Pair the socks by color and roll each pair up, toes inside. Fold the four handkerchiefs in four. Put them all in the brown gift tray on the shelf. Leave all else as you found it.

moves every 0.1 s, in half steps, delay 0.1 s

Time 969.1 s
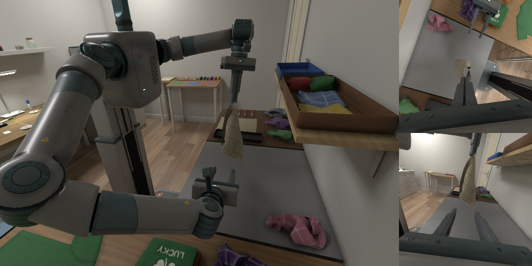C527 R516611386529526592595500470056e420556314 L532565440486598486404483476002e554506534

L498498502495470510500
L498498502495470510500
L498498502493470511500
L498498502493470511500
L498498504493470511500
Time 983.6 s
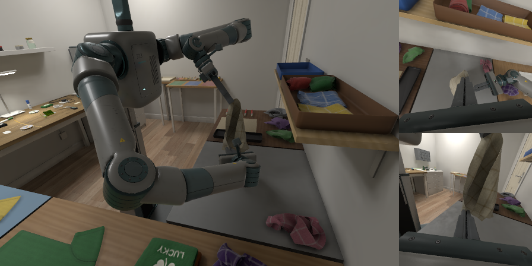C527 R524613424496531595600500505002e452564327 L530565439551581471492471405002e553499520

R465468436480518499500 L484506495490490533500
R463470436478522502500 L482508495492488533500
R465470438476522502500 L482510495492488533500
R466472442474522504500 L484512495494488530500
R468472446472520504500 L484514497494488530500
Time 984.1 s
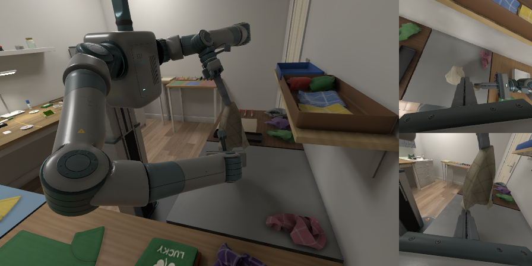C527 R517607410510546588599500489002e435550315 L527567437532590470509465407002e554504527

R470472450468518506500 L484516497494488529500
R473470454466514506500 L484518497494488527500
R473470456464512507500 L484520497496488526500
R473470460465510509500 L484520497496490524500
R475472462465510509500 L484522497498490522500
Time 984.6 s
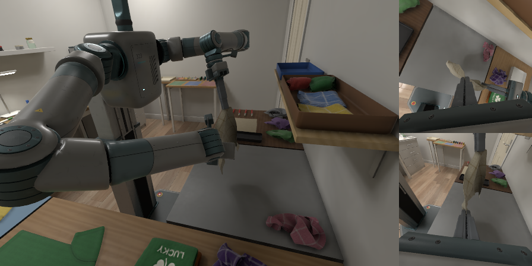C527 R511601398517567572597500477002e426535309 L523571436515594468525466409002e554512531

R477472466465508511500 L486524497497490520500
R478472470465506511500e510458495 L486526497497490520500
R480472471463504511500 L486526497497490520500
R480474473463504511500 L484528497499492518500e501528508
R480474477463504513500 L484530497499492516500
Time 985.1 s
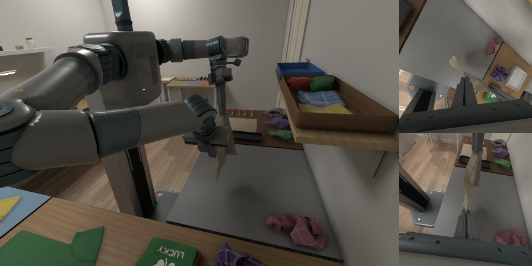C527 R506595391515585551596500472002e427526308 L520577434502595467537469412002e554520533

R480476479463502513500 L484534497499492516500
R481474481463500511500 L484536495499492516500
R483478483465500511500 L486538497499492514500
R483478485469500510500 L486536497499494512500
R487484489474500508500 L488528499501494510500
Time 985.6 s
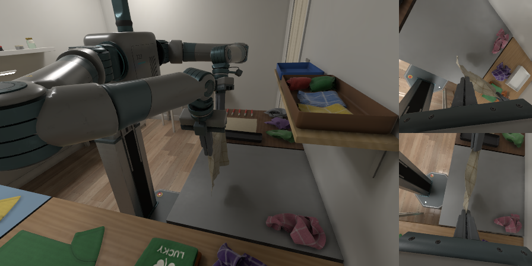C527 R502590386508596525596499471002e437521310 L517585433493594467545474415002e554527533

R489486493482500505500 L492518501
R494492496490500503500 L494508500500498504500
hold
R498498502498502500500
hold
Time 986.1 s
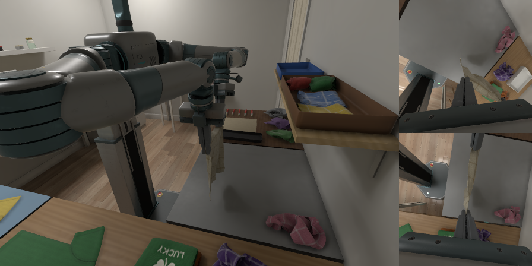C527 R501588384505599515596500471002e441519311 L516588432490594467548476416002e554530533

hold
hold
hold
hold
hold
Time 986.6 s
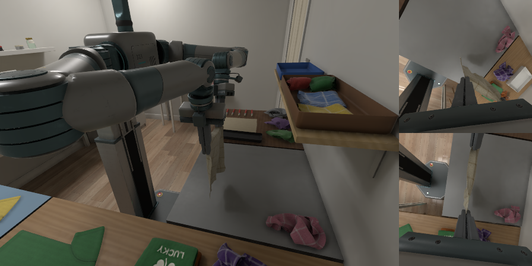C527 R501588384505599515595499470002e441519311 L516588432490594467548476416002e554530533

R500506502e502498500 L500504504
R502516502 L502514504
R506532500500500502500 L508528503
R512546497 L514542501
R520552495 L522548498500498500500
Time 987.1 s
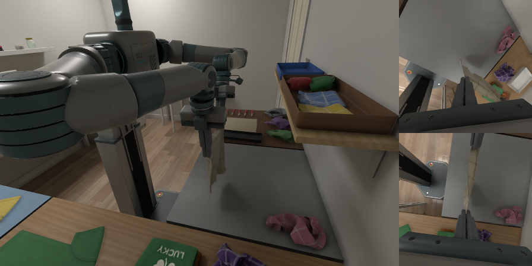C527 R502593383504599515595500470002e442521311 L517593433489594467548476415002e553533534

R527554492 L530550494
R535552489 L535550491
R539550489 L541550491
R541548489 L543548491
R543548489 L543548489e496522494
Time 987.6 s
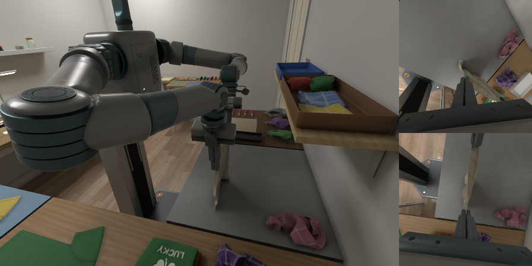C527 R510605381504599515596501470002e446527313 L525604430490594467548476416002e552540535

R543548489e529518512 L541548489e498518494
R543548489 L541548489
R543546487 L543546489
R543544489 L545546489
R545542487 L547544487
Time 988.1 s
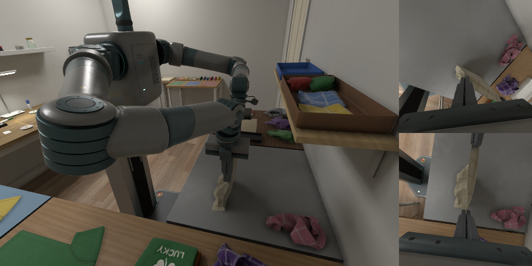C527 R520616378504599515595501470002e452531316 L535615427489594467548476416002e551544534

R547540487 L547542487
R551538486 L549538486
R551538486 L551536486
R551536486 L551536486
R547534487 L547534489
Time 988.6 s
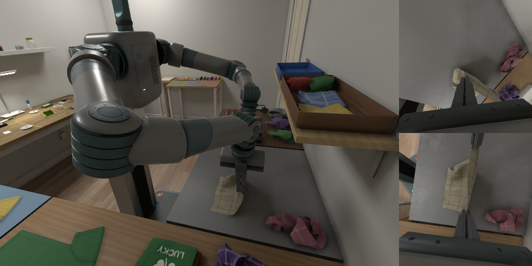C527 R531625374504599515596501470002e459536320 L547624424489594467548476416002e550549530

R535526489 L537526491
R526518494 L526516494
L514508497
R504500500 L504502500
hold
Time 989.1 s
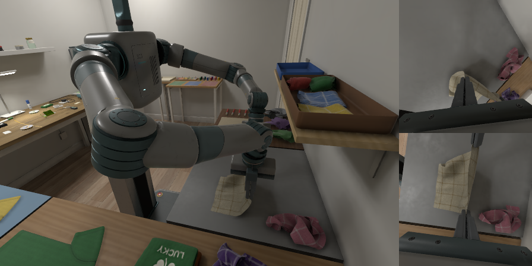C527 R537630373504599515595500470002e463539322 L553629422490594467548476416002e549551528

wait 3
R494492504 L494492504500498500500
R488482505 L488482505500496500500
R480466507 L481466509500492502500
R473452508e489472489 L471454512502488504500
R467442510 L465444513502484506500
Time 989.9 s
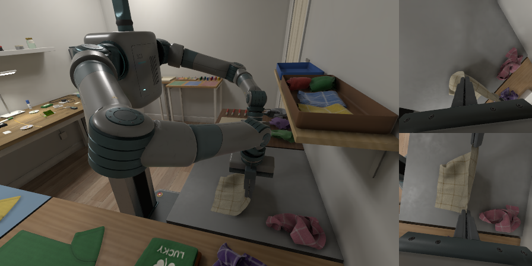C527 R535626373504599515595500470002e461536320 L550625423491594467551476417002e550549529

R461438513 L459440515502484506500
R457438513 L457440515503484508500e509468511
R455440515 L453442517502486506500
R453442515 L453444517502486506500
R451444518 L449446518502486506500
